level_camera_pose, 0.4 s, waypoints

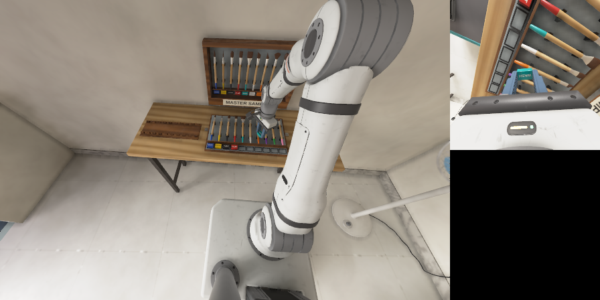R 182 585 497, 0 100 0, -44 0 90, 31. Base. Camera 655, 0 83 56, 100 0 0
R546646374500600500456500590031 B500500500

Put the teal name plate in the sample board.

R530648366500600499408501539001
